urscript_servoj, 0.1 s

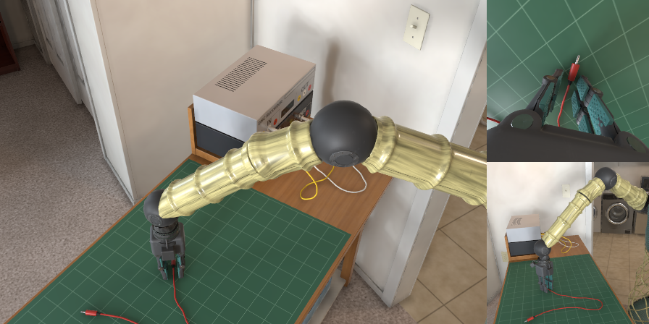R joints 119 -11 -10 74 19 -47 66, 909 -176 18, 0 0 -100, -96 -27 0, 28. Torso joints 591. Camera 599 560 1105, 12 -73 -68, -99 -16 0
servoj([2.0697, -0.1861, -0.1713, 1.2846, 0.3270, -0.8197, 1.1481])
rq_move(192)
set_torso([0.591])

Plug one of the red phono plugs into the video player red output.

servoj([2.0665, -0.1853, -0.1712, 1.2830, 0.3269, -0.8183, 1.1479])
rq_move(255)
